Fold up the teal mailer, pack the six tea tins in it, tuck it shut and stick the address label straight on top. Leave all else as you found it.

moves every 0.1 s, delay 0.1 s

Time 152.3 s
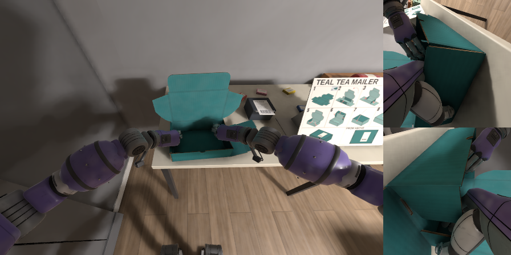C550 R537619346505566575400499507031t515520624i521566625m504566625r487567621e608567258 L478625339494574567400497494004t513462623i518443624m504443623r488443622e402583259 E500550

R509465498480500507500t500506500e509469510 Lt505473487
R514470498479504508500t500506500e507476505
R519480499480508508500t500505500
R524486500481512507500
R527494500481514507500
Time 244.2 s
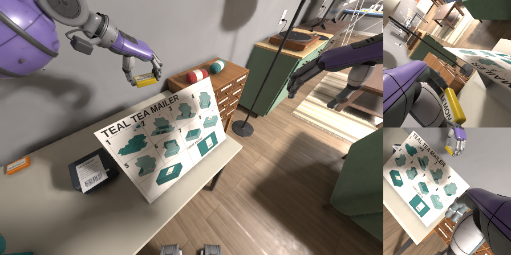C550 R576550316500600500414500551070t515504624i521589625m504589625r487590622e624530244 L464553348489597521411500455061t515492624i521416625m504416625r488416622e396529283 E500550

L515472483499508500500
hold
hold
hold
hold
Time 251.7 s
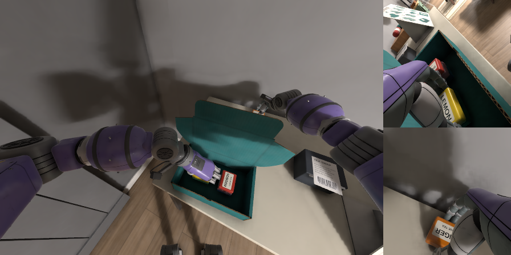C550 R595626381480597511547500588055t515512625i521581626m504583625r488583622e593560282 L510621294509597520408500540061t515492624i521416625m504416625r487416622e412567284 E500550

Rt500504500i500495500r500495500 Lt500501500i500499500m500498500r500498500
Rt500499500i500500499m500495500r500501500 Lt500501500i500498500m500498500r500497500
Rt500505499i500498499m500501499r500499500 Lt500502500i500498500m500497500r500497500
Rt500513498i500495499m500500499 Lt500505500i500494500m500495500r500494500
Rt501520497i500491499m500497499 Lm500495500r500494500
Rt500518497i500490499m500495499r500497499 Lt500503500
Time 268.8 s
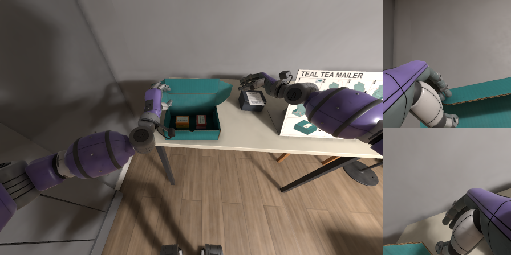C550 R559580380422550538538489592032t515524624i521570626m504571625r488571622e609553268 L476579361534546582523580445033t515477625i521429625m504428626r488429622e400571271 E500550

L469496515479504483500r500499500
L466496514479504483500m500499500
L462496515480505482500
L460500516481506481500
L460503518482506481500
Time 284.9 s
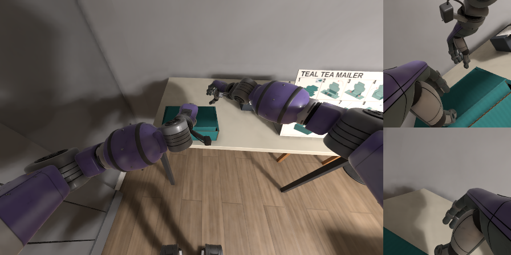C550 R528600384468589532491463593038t515519624i521572625m504572626r487573622e588553289 L502598346506592538481539410034t516467623i521418625m504417625r488420621e422577282 E500550

R556507484520512492500e527536455 L503479549476509498500i500511500m500512500r500512500
R557510485520511493500t500501500e520535455 L502480549476509497500i500512500m500512500r500512500
R552510486518510494500e513532458 L502481546478508497500t500503500i500512500m500512500r500504500
R547509488516509495500e507529463 L502483543481507497500t500493499i500501500m500500499
R547509489516509495500e501530464 L502489531486506498500t500500501i500501500m500502500r500501500
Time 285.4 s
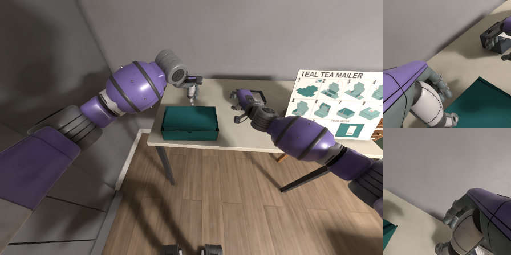C550 R556603377488576564500435576036t515521624i521572625m504572626r487573622e601570267 L504589368511599497467500406027t515474624i521433625m504432625r488432621e432558298 E500550

R551509490518510495500e495532463 L501495515493503499500t500497500i500503500m500503500r500504500
R554511488519510495500e490532465 Lt500498499i500505499m500503500
R554514488518510496500e491523474 Lt500499500i500501500m500501500r499500500
R549514489516509497500e495512485 Lt500499500i501500500m500501500r500501500
R532510493511506498500 Lt501492498i500504499m500503499
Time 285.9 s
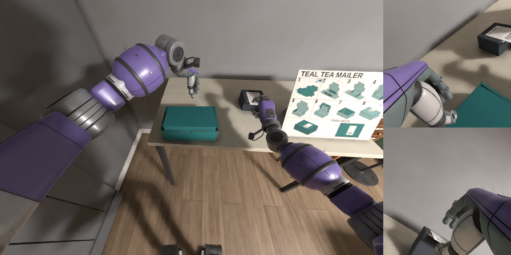C550 R582606372506553585504415553036t515521624i521572625m504572626r487573622e599583250 L504586374512598487463492407021t515470624i521435625m504433625r487434621e441551302 E500550

Lt500501500i500499500m500501500r500501500
R502501500 Lt500494498i500503499m500502499
Lt499505502i500498501m500500501
Lt500499500i500501500
Lt500495499i500503500m500501500
L500502491t500502500i500500501m500501500
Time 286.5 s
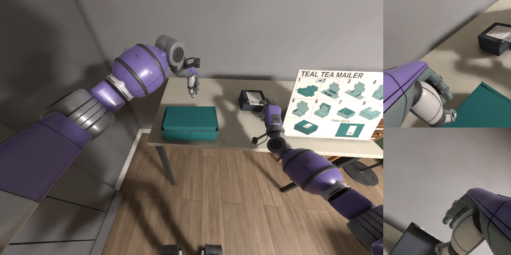C550 R588607371510547588505412546036t515521624i521572625m504572626r487573622e599584248 L504586374512598487464492407018t515469624i521436625m504435625r487435621e441551302 E500550

L499507473i500499501m501500500
L499511458500501500500m500499500
L499511452t500503501
L500512452499502500500
L500514452
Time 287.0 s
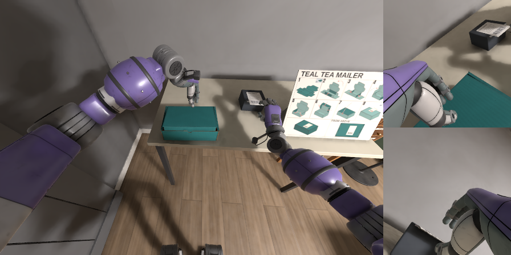C550 R588608371510547588505412547036t515521624i521572625m504572626r487573622e599584248 L504589362512598487463493407019t515470624i521436626m504436625r487435621e431558297 E500550

L500517458
L499523469
L500526482
L500523492500501500500
L500517497
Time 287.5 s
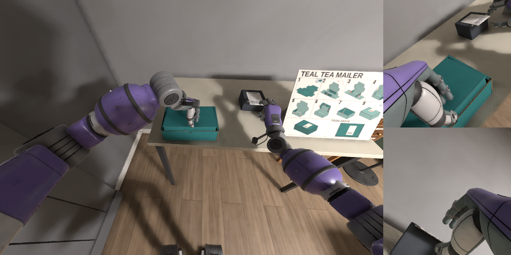C550 R588608371510547588505412547036t515521624i521572625m504572626r487573622e599584248 L503598341512598487462492408021t515471625i521436626m504435625r487435621e423567290 E500550

L500514499
L500514499m500500501
L500514499
L500511499
L500507499
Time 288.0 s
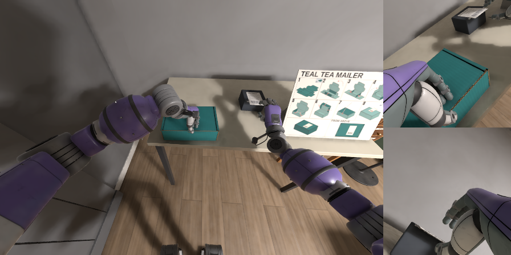C550 R588608371510547588505412547036t515521624i521572625m504572626r487573622e599584248 L503607340512598487461493408020t515471625i521436626m504436625r487435621e422570288 E500550

hold
hold
R500504509t500501500i500499500m500499500r500499500 Lm500498502
R501508518t500502500i500497500m500496500r500497500 Lr500499501
R502508523t500505500i500495500m500494500r500494500
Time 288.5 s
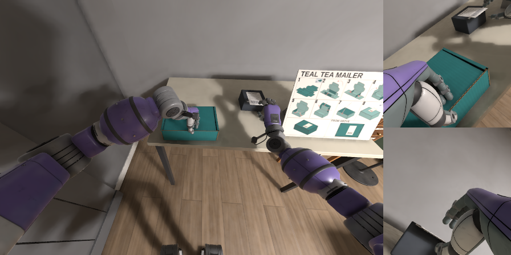C550 R588609373510547588505412546035t515521624i521572625m504572626r487572622e598584250 L503608340512599488461494408020t515471625i521436626m504436624r487435621e422571288 E500550

R502505522i500495500m500494500
R502502521t500504500i500496500r500496500
R502501519t500501500i500499500 Lm500497503
R501500512t500506499i500496499m500498499
R501500505t500501500i500499500m500500499 Lr500498501
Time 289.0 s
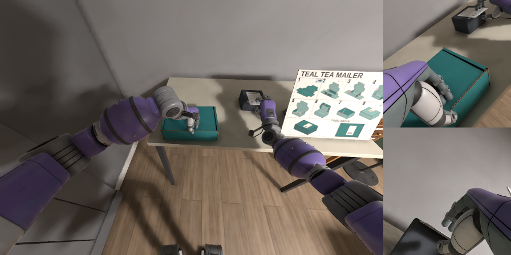C550 R589610383510547588505412546024t515526624i521566625m504565626r487566622e592583261 L503608340512599488461494408020t515471625i521436626m504437625r488436622e422571288 E500550

Rt500504499i500497499m500499499
Rt500500501i500499500m500498500r500497500 Lm500496503
Rt500503500i500496500m500496500r500494500
Lm499495502
Rt500504500i500496500m500496500r500494500 Lr500499500
Rt500504500i500496500m500496500r500494500
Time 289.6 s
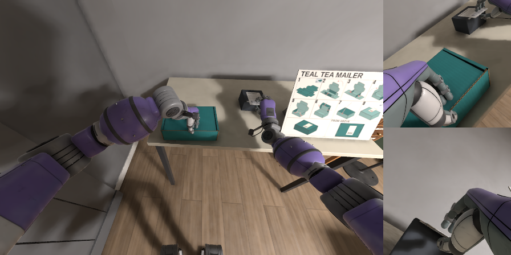C550 R589611384510547588505412547017t515530624i521562625m504562625r487562622e592583262 L503607340512599488461494408020t515471625i521436626m504437625r488435622e422571288 E500550

Ri500496500m500496500r500494500
Rt500504500i500496500m500496500r500494500 Lr500499500
Rt500504500i500496500m500496500r500495500 Lm500495503
Rt500504500i500496500m500496500
Rt500504500i500495500m500496500 Lm500494503
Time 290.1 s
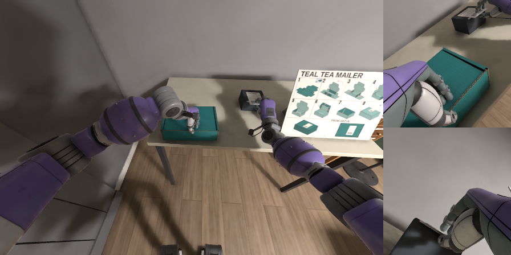C550 R589610384510547588505412547004t515536624i521556625m504556625r487553622e592583262 L503608340512599488461494408020t515471625i521436626m504436625r488435622e422571288 E500550

Rt500501500m500498500
Rt500505498i500498499m500500499r501498499
Rt501511496i500496498m500499499r501497499
Rt501515494i499494496m500498498 Lr500501500
R500499500t501513496i499493497m500497499r500497499 L500505499m500494503
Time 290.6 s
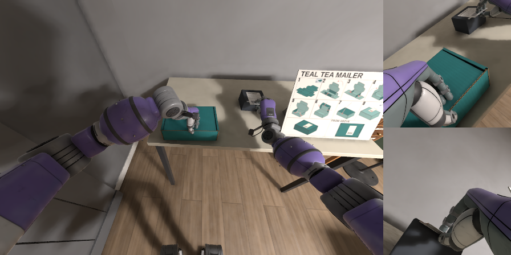C550 R589610384510547588505412546000t515539624i521553625m504554625r488552622e592583262 L503608340512599488461494408020t515471625i521436626m504436625r488434622e422571288 E500550

R500489499m500496498 L500502499
R500477498r500496498 L500498500
R500467496i500492497m500496498r501496498 L500492500m500494503e499493504
R499461494 L500486502
R495457492 L500479509m500501499
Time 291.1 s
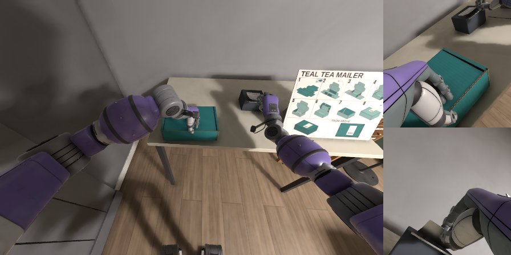C550 R589604383510547588505412547000t515542623i520553625m504553624r487549621e595583259 L503607340512598487461493408021t515471625i521436626m504434627r488435622e422570288 E500550

R489459490501500500500r500501500 L501476517m500504498
R474471487503499500500e507498492 L501476530m500505498
R460484484504499500500 L500479541
R452493483504498499500 L500481547
R450496483504498499500 L500481547500499500500
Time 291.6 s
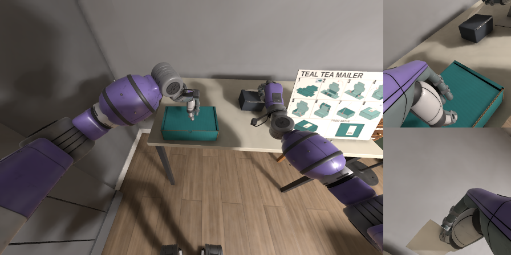C550 R579585377509544589505410544000t515542623i521553625m504553624r488549620e598582253 L504595351512598487461492408021t515471625i521436626m504435626r488435622e427562294 E500550

R450499483505498500500e483516497 L501481547
R449502482505498500500e480517497 L501481545
R450504482504499500500e478517497 L501489527
R450505482503499500500e476516498 L500496510
R449505481503498500500
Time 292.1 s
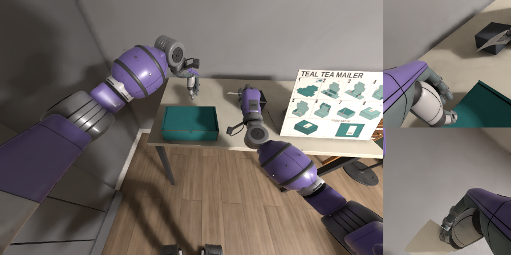C550 R553585369507537592503407537000t515542623i521553625m504553624r488549620e589591251 L504586373512598486462491408021t515471625i521436626m504436626r488435622e441551302 E500550

R450502482503498500500
R450502482502499500500
R449501482502499500500
R450501483502498500500e472511501
R450502483502498500500e471509501
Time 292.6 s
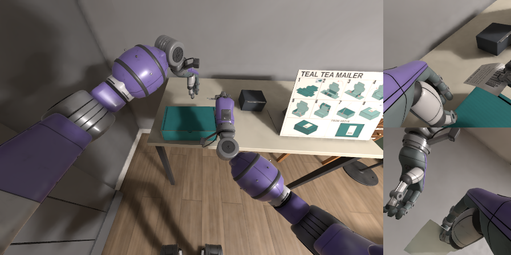C550 R527586360505533594502406533000t515542623i521553625m504553624r488549620e574599250 L504586373512598487462492408021t515471625i521436626m504436626r488435622e441552302 E500550

R451503483e469509500
R453503483501498500500
R470502489
R489501496
hold
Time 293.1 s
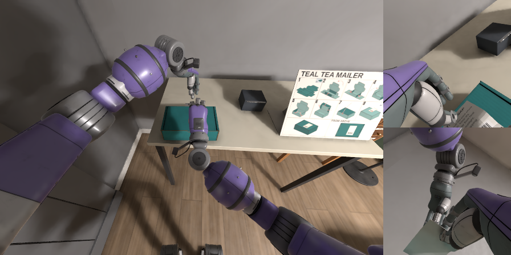C550 R503587352502531595501405531000t515542623i521553625m504553624r488549620e560603250 L504586373512598487462492408021t515471625i521436626m504436626r488435622e441552302 E500550

hold
R500500500
hold
R500506499 L500508497
R501517498t500509497 L500523491
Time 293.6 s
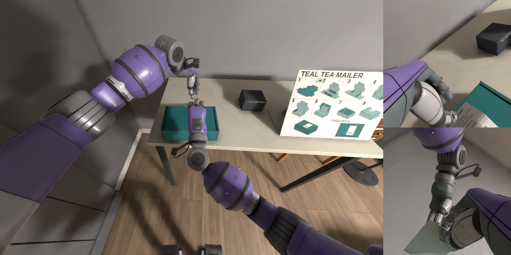C550 R503587352502531595501405531000t515542623i521553625m504553624r488549620e560603250 L504586373512598487462492408021t515471625i521436626m504436626r488435622e441552302 E500550

R501524497501500500500 L500534486
R500522497503500500500 L499537485
R500519497 L500533487
R500518496502500500500 L500526491e494511494
R500517494 L500519495
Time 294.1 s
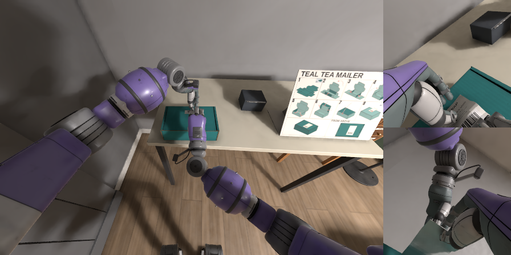C550 R503596350502528596501404528000t515541624i521552625m504553624r488549620e560603249 L504602367512598487462492408020t515471625i521436626m504436626r488435622e437561298 E500550

R500516494 L500516497
R500512496t500505498i499496498m500498499 L500512498
R500507499t500501500i500501500m500499500 L500509498m500499500
Rt500499500m500501500r500501500
Rt500499500i500502500m500502500r500502500
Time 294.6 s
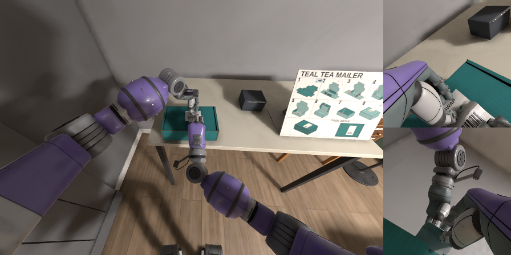C550 R503603348502527596501404527000t515540624i521553625m503553624r488549620e560604248 L504607366512599488462494408019t515470624i521436626m504437624r488436621e436563297 E500550

Rt500498500i500502500m500503500r500503500 Lm500497502
Rt500497500i500503500m500503500r500504500
Rt500492500i500507500m500507500r500508500 Lr500499501
Rt500490500i500507501m500507501r500509501 Lt500502500m500496503
Rt500490500r500509501
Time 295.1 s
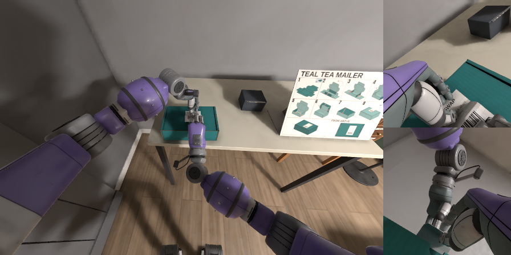C550 R503603348502527596501404527005t515537624i521557625m503557624r488554620e560604248 L504607366512599488462494408019t515470624i521436626m504437624r488436621e436563297 E500550

Rt500493500r500506501 Lt500501500
Rt500496500i500501500 Lm500495503r499498501
hold
R500499494t500499501 L499508493
R500496482t500500501 L499507483m499494504
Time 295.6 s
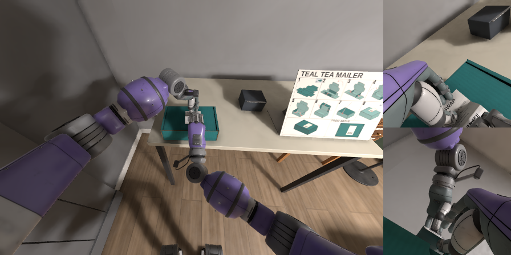C550 R503603348502527596501404527020t515527624i521562626m503563625r488563621e560604248 L504607366512599488462494408020t515471624i521436626m504437624r487436622e436563297 E500550

R503491472t500494500i500507500m501507500r500507500 L499507474
R509484466t500488499i500512500m501512500r500510500 L499508469
R515479464t500488499r500510500 L499508471r501502499
R519477463t500492499m500506500r500507500 L499507472m500494502
R516481470t499498499 L498507471m500492503
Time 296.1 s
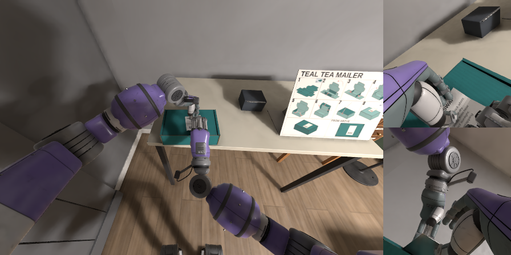C550 R506597334502528596501404528042t516515624i521572626m504573625r488572622e567604238 L504607355512599489462494408019t515471624i521436626m504438625r487434622e429567293 E500550

R508490484t498502499 L498507472
Rt499503500 L497498475t500505500i500495500m500491502r500496500
R500500501t499504500 L494481485t500510500i500490500m500487501r500490500e489491500
Rt500504501 L483468493t500509500m500488499r500491500e482483501
Rt500504501 L465465497m500498498
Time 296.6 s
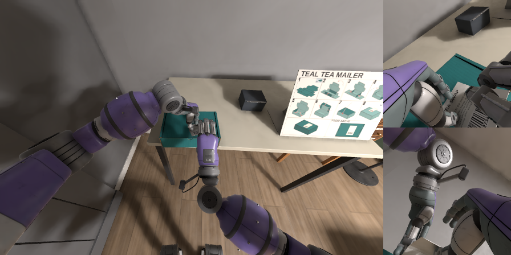C550 R510592326502528596501404528045t515514624i521574626m504574625r488575622e572604231 L503606344512599488462493408028t515473624i521434626m504428628r488433622e423568289 E500550

L453470497m500504498
Rt500503500 L447470498m500506499
L449472498
L448472498
L459478498
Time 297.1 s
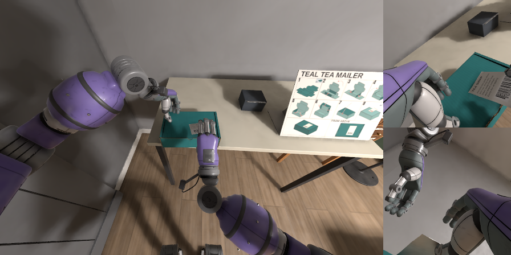C550 R510592326502527596501404527040t515520624i521574626m504574625r488575622e572604231 L480588342512598487462493408040t515481624i521426626m504425625r488425622e406559284 E500550

L479489499
L495498500
L500500501
hold
Rt501500500i500499500m500499500
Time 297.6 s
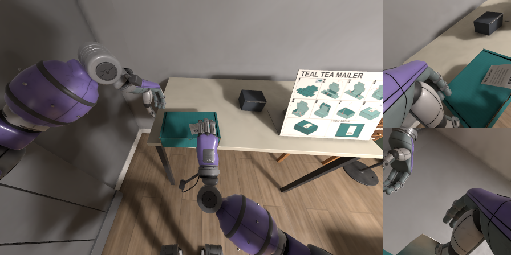C550 R510592326502527596501404527039t515520624i521574626m504574625r488575622e572604231 L469582342512598487462492408040t515481624i521426626m504426625r488425622e399556280 E500550

R500501500t500502500i500498500r500494500
R500502500t501506499i500496499m500498499r500493500 Li500502500m500501500
R500503500t501511498i500494499m500497499 L506500509t500495500i500506500m500505500r500505500
R500503500t501512498i500493499m500496499 L514500523i500506500
R500504500t500507499i500497500m500498500 L521501533i500505500m500505500r500505500e527497525
R500504500t500504499i500498500m500499500 L524501535t500499500m500501500r500504500
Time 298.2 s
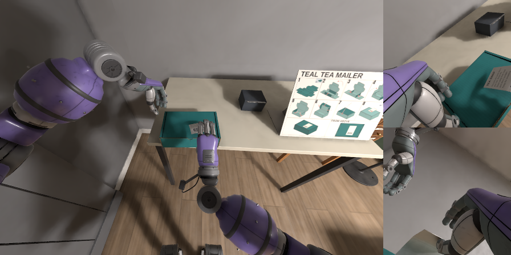C550 R510593326502527596501404527025t516529623i521568625m504571625r488568622e572604232 L472582346512598487462492408033t515478624i521430626m504429625r488429622e403556283 E500550

R500504499t500499500i500501500 L527502531t500496499i500504499m500501499r500505500
R500503499t500501500i500499500 L533504524t500498500i500503500m500503500r500502500
R500503500t500499501i500501500 L537506517t500496500m500505500r500503500
R500503500t500502500i500499500 L540507511i500501500
R500503500t500499500i500501500 L541508508i500502500m501500500
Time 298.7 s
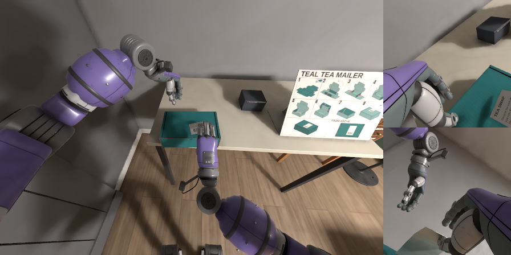C550 R510595326502527596501404527021t516532622i521567625m504570625r488568622e572604231 L485583360512598486462492408026t515474624i521435625m504433625r488434622e420555295 E500550

R500504499t500501499i500499499 L541508507t500492498i500505498m500501499
R500504499t500499500i500501500 L532506505t500499500i500501500m500501500
R501503500t500501500i500499500 L514502503t500495499i500502499m500503500
R500502500t500501500 Lt501494498i500503499m500503499
Rt500506498i500494499m500495499r500496500 Lt500502500i500498500m500499500
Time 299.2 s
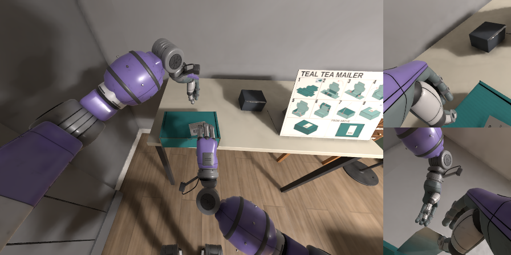C550 R510597326502528596501404527021t516532622i521567624m504570625r488568622e572604231 L504586363512598486462492408017t515469624i521438625m504436625r488435622e434555299 E500550

R500497502r500495500e501499504 L500500499t500504501
R500491505t500505499i500495499e501499506
R500488507t500503500m500497500r500497500 Li500498501
R500487507t500502500i500498500 L500501500
R500490506t500502500i500498500m500497500r500498500
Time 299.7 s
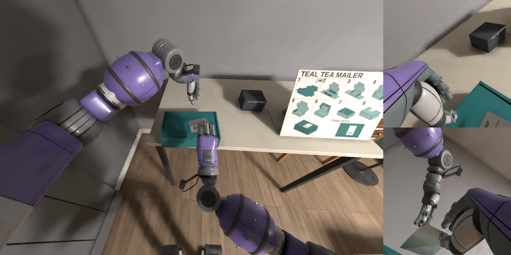C550 R510594327502527596501404527010t516538621i521561623m504565624r488563622e572603233 L504586363512598487462492408020t515471624i521436625m504436625r488435622e434555299 E500550

Rt500503500i500497500m500497500r500498500
Rt500503500r500497500
Rt500503500i500498500m500498500
Rt500503500i500497500m500497500r500497500
R499500502499501500500t500498501i500500501m500499501
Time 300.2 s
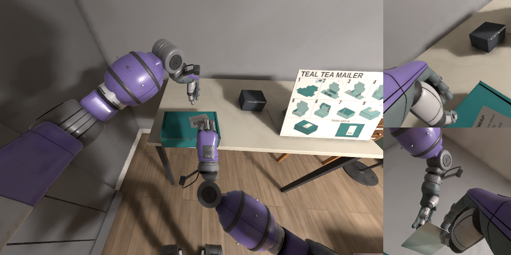C550 R510592329502527596501404527003t516542621i521558623m504561624r488560622e572603234 L504587363512598487462492408021t515471624i521435626m504436625r488435622e434555299 E500550

R493501510497505503500t499495502i500501501r500497500
R486502519494508506500t499496502i500501501m500499501r500497500
R483502523492510507500
R484503522492509506500t500501500i500499500m500498500 L499503499
R488507517494507505500 L500514493
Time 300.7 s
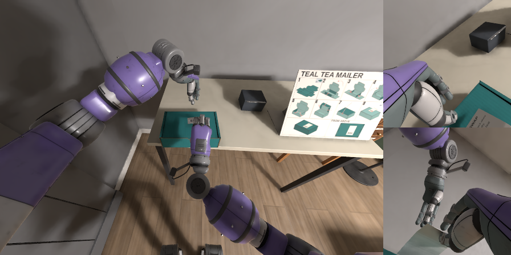C550 R506593335509535593510406534005t515539623i521558625m504559625r488556622e560606237 L504587363512598487462492408021t515471624i521435626m504436625r488435622e434555299 E500550

R493511511497504503500t500502499i500498499 L500526487e491514492
R497513504499502501500t500500499i500499500 L500532484e489516490
R499513499t500501500i500499500m500499500r500498500 L500531485
R500514496 L500527488
R500514496 L500521492
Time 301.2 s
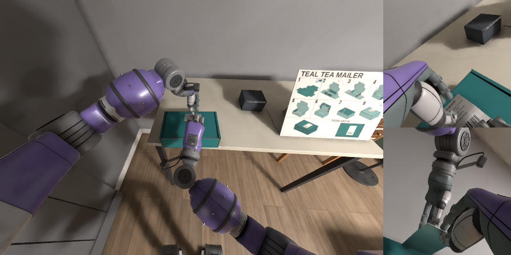C550 R503598340514540590518409538002t516540622i521556624m504558625r488555622e551607240 L504598357512598487462492408021t515471624i521435626m504435625r488435622e430562295 E500550

R500508497i500499500 L500515496
Rt500501500m500499500 L500514497
R500500500r500499500 L500512498
Ri500499500 L500511499
Rt500502500 L500509499
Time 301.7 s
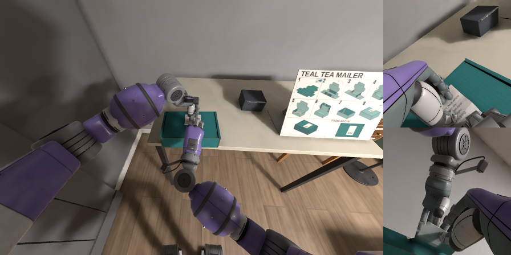C550 R503602339514540591517409538001t516540623i521555624m504557625r488554622e551607239 L504606355512598487462492408020t515471624i521435626m504436625r488435622e429566293 E500550

Rt500503499i500499500m500498499
Rt500504499i500499500r500499500 Lt499500500m500498502r500498501
Rm500498499 Lr500497501
Rt500505498i500498499 Lm500497503
Lt499499501
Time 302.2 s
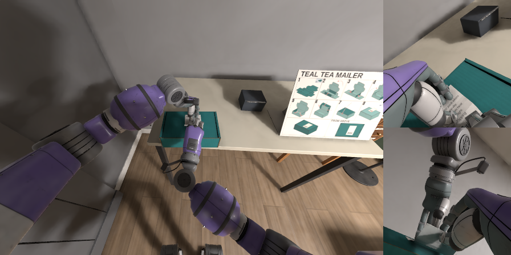C550 R503602339514540590517409538001t515539624i521554625m504557625r488552622e551607239 L504607355512599488462493408020t515471624i521436626m504437624r488437621e429567293 E500550

Rm500497499 Lm500496503r499496502
Rt501507498
Ri500498499 Lt499499500m500495503
R500500501
Rt501507498 Lm500495503
